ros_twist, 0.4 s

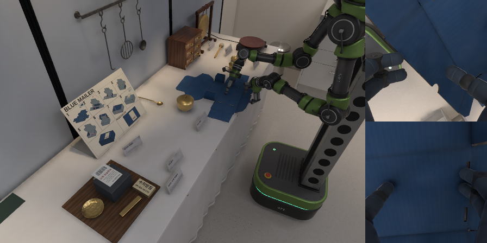R 561 -60 20, 19 -2 -98, 1 -100 3, 92, tips 0 -56 145, 12 54 147, -12 54 146. L 414 36 50, 26 -12 -96, 74 -61 28, 49, tips 0 33 129, 12 -36 132, -12 -32 131. Base. Camera 264 1371 1006, 30 -68 -67, -91 -41 1

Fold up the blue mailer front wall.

right_twist: {linear: {x: -0.001, y: 0.000, z: 0.001}, angular: {x: 0.00, y: 0.00, z: 0.00}}
right_gripper: {position: 0.094}
right_thumb: {thumb_x: 0.000, thumb_y: 0.000, thumb_z: 0.000}
right_index: {index_x: 0.000, index_y: 0.000, index_z: 0.000}
right_middle: {middle_x: 0.000, middle_y: 0.000, middle_z: 0.000}
left_twist: {linear: {x: 0.051, y: 0.001, z: 0.046}, angular: {x: -0.17, y: -0.65, z: -0.05}}
left_gripper: {position: 0.045}
left_thumb: {thumb_x: 0.000, thumb_y: 0.000, thumb_z: 0.000}
left_index: {index_x: 0.000, index_y: 0.007, index_z: -0.003}
left_middle: {middle_x: 0.000, middle_y: 0.000, middle_z: 0.000}
cmd_vel: {linear: {x: 0.000, y: 0.000}, angular: {z: 0.000}}
